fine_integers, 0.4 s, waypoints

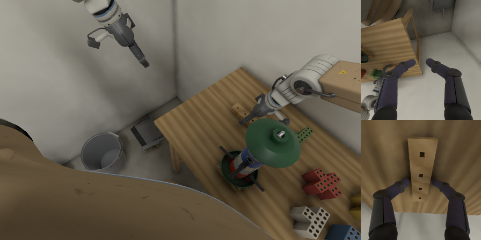R 498 -82 21, 12 22 -97, -88 47 0, 49, tips 0 -33 146, 0 33 147. L 424 301 232, 26 -22 -94, 64 77 0, 21, tips 0 19 146, 0 -19 146. Base. Head 23 60. Camera 80 28 592, 46 20 -87, 39 -92 0
49804,-8236,2084,-15031,25032,1829,4948,0,-3343,14608,0,3265,14687,42389,30147,23215,9586,26400,-1638,2134,0,1911,14602,0,-1883,14642,0,0,0,4060,10477

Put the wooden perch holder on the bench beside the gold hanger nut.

49837,-8232,2109,-15023,25027,1820,3154,0,-2519,14614,0,2268,14642,42390,30142,23217,9585,26400,-1642,2134,0,1873,14605,0,-1948,14643,2,5,5,4057,10472
